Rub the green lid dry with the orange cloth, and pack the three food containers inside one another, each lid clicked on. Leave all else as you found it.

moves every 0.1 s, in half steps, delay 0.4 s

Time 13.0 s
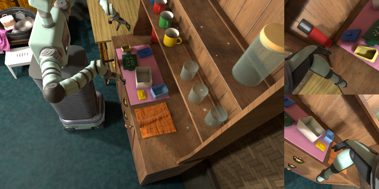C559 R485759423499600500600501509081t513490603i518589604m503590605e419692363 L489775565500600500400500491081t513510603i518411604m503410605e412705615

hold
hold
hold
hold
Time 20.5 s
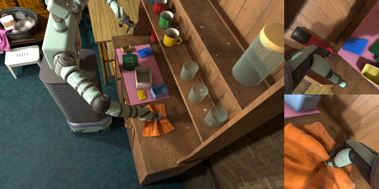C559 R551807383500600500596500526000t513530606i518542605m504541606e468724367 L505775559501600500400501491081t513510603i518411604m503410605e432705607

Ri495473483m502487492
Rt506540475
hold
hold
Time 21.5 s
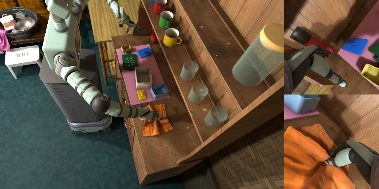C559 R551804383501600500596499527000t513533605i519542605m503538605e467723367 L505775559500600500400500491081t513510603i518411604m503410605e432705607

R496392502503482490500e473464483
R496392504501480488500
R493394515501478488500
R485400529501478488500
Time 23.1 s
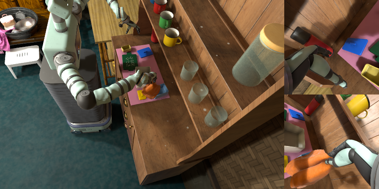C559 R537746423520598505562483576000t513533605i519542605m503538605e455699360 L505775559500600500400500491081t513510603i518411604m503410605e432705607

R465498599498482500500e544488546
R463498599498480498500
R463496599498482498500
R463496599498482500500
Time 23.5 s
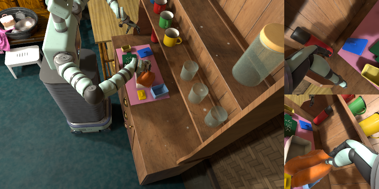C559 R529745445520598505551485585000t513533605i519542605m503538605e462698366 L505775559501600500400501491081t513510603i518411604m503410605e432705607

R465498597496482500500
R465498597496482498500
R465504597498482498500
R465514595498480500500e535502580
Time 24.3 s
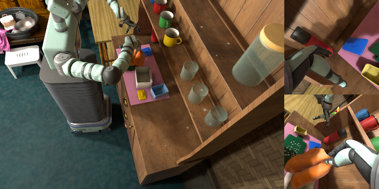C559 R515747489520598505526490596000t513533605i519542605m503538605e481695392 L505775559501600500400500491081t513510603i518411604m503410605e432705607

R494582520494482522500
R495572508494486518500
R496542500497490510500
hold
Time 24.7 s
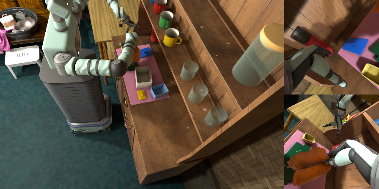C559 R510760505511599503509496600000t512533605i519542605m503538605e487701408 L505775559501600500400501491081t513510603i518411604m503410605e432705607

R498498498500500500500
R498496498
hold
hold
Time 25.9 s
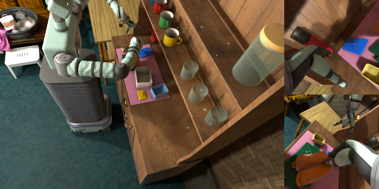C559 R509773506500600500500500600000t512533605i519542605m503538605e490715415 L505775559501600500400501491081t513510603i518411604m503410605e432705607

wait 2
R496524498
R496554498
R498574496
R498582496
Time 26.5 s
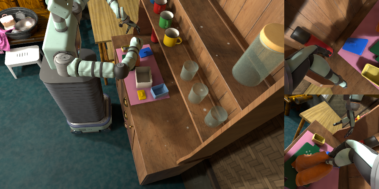C559 R509773506500600500500500600000t512533605i519542605m503538605e490715415 L505775559501600500400501491081t513510603i518411604m503410605e432705607

R498580498e497548512
R498570498500500498500
R496550498
R496530498
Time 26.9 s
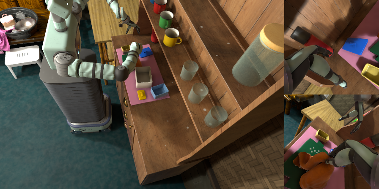C559 R509786506499600500500500600000t512533605i519542605m503538605e490722415 L505775559501600500400501491081t513510603i518411604m503410605e432705607

R496522498
R498516498
R498508498
hold
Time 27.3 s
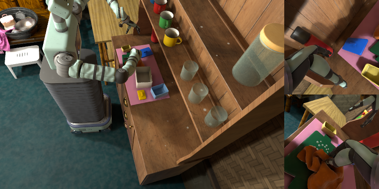C559 R509800506500600500500500600000t512534605i519542605m503538605e489731418 L505775559501600500400501491081t513510603i518411604m503410605e432705607

hold
hold
R497502516
R491500549
R485500571
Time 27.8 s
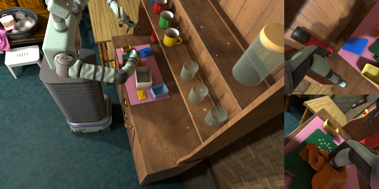C559 R509802506500600500500500600000t512534605i519542605m503538605e488734418 L505775559501600500400501491081t513510603i518411604m503410605e432705607

R481500579
R464498559
R440498523
R442500481
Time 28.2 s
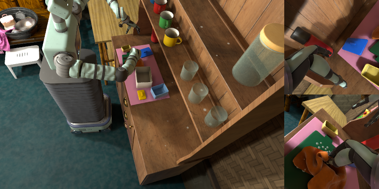C559 R508803513500600500500500600000t512533605i519542605m503538605e488734423 L505775559501600500400501491081t513510603i518411604m503410605e432705607

R467500443
R489498421
R502500414
R510500417
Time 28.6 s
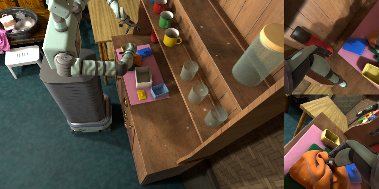C559 R498803522501600500500500600000t512534605i519542605m503538605e488732431 L505775560501600500400500491081t513510603i518411604m503410605e432705607

R516500419
R530500440
R553500475
R553500515
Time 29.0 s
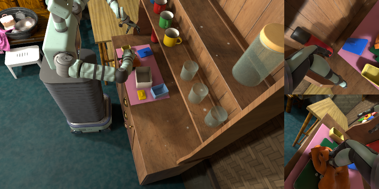C559 R498803507501600500500500600000t512534605i519542605m503538605e489731419 L505775559501600500400501491081t513510603i518411604m503410605e432705607

R529500551
R505500573
R492500582
R487500581
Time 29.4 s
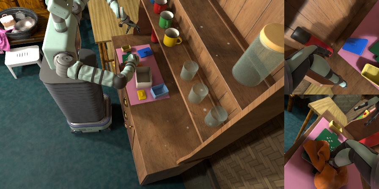C559 R506803498500600500500500600000t512534605i519542605m503538605e488732409 L505775559501600500400501491081t513510603i518411604m503410605e432705607

R481500579
R463498557
R440498523
R441500483
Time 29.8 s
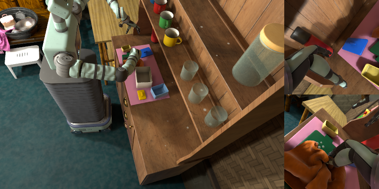C559 R508803515500600500500500600000t512534605i519542605m503538605e488735427 L505775559501600500400501491081t513510603i518411604m503410605e432705607

R467500443
R489500421
R502500414
R510502417
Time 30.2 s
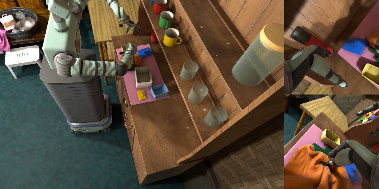C559 R499803523500600500500500600000t512534605i519542605m503538605e488734433 L505775559501600500400500491081t513510603i518411604m503410605e432705607

R514502419
R530502440
R555502475
R555502513
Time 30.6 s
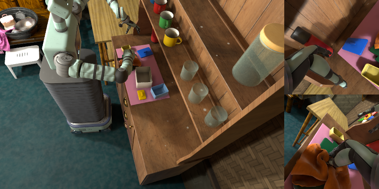C559 R498803505501600501500499600000t512534605i519542605m503538605e489731415 L505775559501600500400501491081t513510603i518411604m503410605e432705607

R530502549
R505502573
R492502582
R486502583
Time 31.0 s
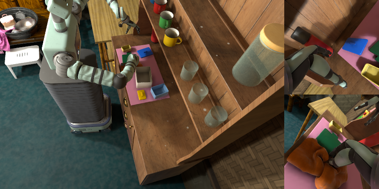C559 R506803498500600500500500600000t512534605i519542605m503538605e488732409 L505774559501600500400501491081t513510603i518411604m503410605e432705607

R481502579
R463500557
R440500523
R441500483
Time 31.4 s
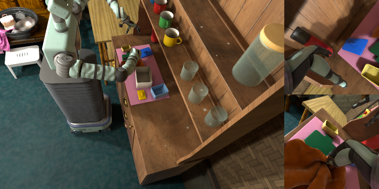C559 R508803513500600500500500600000t512534605i519542605m503538605e488735423 L505775559501600500400500491081t513510603i518411604m503410605e432705607

R465500445
R485500440
R495500465
hold
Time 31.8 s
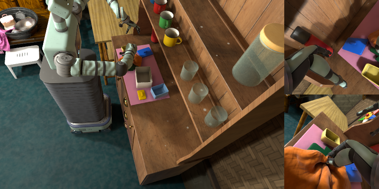C559 R498803521501600500500500600000t512534605i519542605m503538605e488733431 L505775560501600500400500491081t513510603i518411604m503410605e432705607

hold
hold
R498474498500504500500
R498448498500506500500
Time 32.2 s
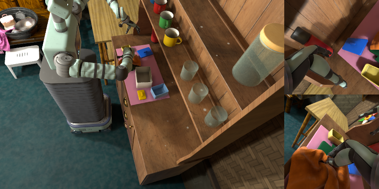C559 R497803514501600500500500600000t512534605i519542605m503538605e489732424 L505775559501600500400501491081t513510603i518411604m503410605e432705607

R498422498500510500500
R496404498500514500500
R496394498500516500500
R496390498500516500500
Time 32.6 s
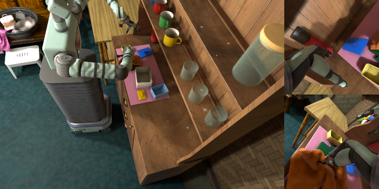C559 R497800514500600500502500600000t512534605i519542605m503538605e489730423 L505775559501600500400500491081t513510603i518411604m503410605e432705607

R501390490500516500500
R506394482500518500500e488418479
R511400465500520502500
R519410446500520502500
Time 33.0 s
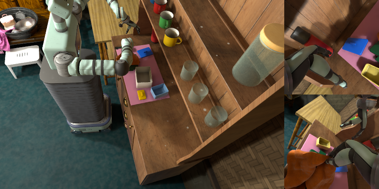C559 R497779514501600500513500599000t512534605i519542605m503538605e490716421 L505775559501600500400501491081t513510603i518411604m503410605e432705607

R527432426500520500500
R532450413500520500500
R537472405500518500500
R539486401498518500500
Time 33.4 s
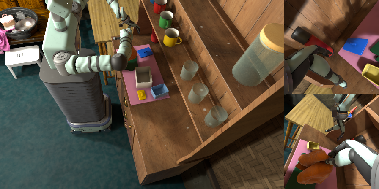C559 R499757509500600500527500596000t512534605i519542605m503538605e488698416 L505775559501600500400501491081t513510603i518411604m503410605e432704607

R539494399498518500500
R537498399498516500500
R537498399500516500500
R537498399500516500500
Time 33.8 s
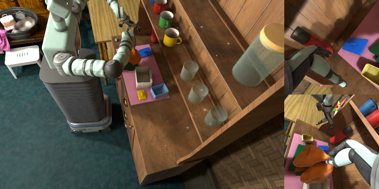C559 R507748490501600501540499591000t513534605i519542605m503538605e482692399 L505775559501600500400501491081t513510603i518411604m503410605e432704607

R537498399498516502500
R539496401498516500500
R539496401498516500500
R539498401498516500500
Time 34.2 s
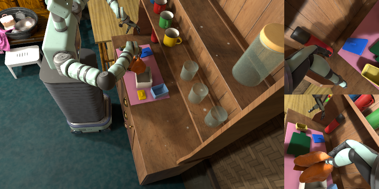C559 R516747468501600501552499586000t513534605i519542605m503538605e475693382 L505775559501600500400501491081t513510603i518411604m503410605e432704607

R539498399500516500500e467504469
R537498401500516500500
R537496401498516500500
R539494401498516500500
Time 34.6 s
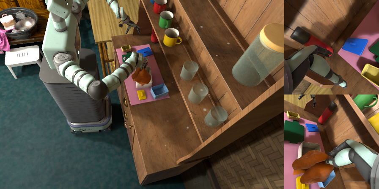C559 R526747443500600500563500578000t513534605i519542605m503538605e465696368 L505775559501600500400501491081t513510603i518411604m503410605e432704607

R539496401500516498500
R537498401500516498500
R537504403498518500500
R537512405498518500500
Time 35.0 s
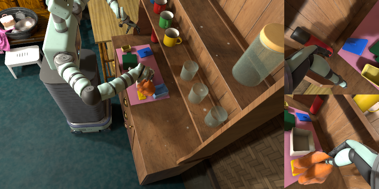C559 R534747423500600500571500571000t513534605i519542605m503538605e460697364 L505775559501600500400501491081t513510603i518411604m503410605e432705607

R534530411498520500500e508514501
R532550419498522500500e512518503
R524570436498522498500
R516588453498522498500
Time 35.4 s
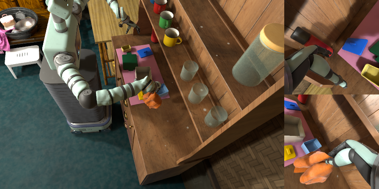C559 R542748402500600500579500561000t513534605i519542605m503538605e457700361 L505775559501600500400501491081t513510603i518411604m503410605e432705607

R509598473500520500500
R503602490500518500500
R500604498498518498500
R498604502498516498500e521536514
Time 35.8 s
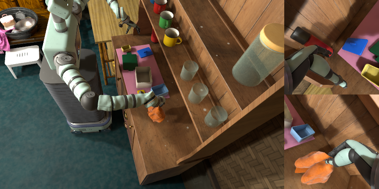C559 R549761385500600500588500548000t513534605i519542606m503538605e458704361 L505775559501600500400501491081t513510603i518411604m503410605e432705607

R498600504500514500500e524534520
R498590502500514500500e524540520
R498568502498512498500
R496544502500508498500
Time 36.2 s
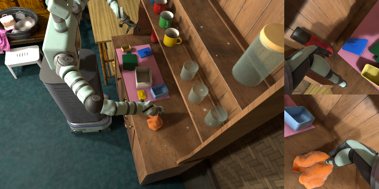C559 R550785382500600500593500536000t513534605i519542606m503538605e461713361 L505775559501600500400501491081t513510603i518411604m503410605e432705607

R496520502
hold
R498496500498500500500
hold
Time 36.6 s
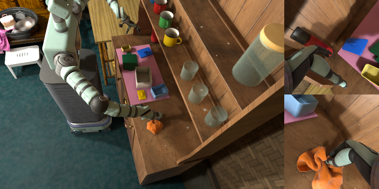C559 R550803382500600500596500527000t513534605i519542606m503538605e466721365 L505775559500600500400500491081t513510603i518411604m503410605e432705607

hold
hold
hold
R498498502
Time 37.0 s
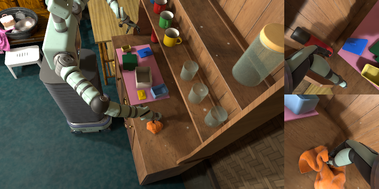C559 R550805382500600500597500526000t513534605i519542606m503538605e466722366 L505775559501600500400501491081t513510603i518411604m503410605e432705607

R496498504
hold
R498496502
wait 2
R496494500t505535479i496476486m502490493
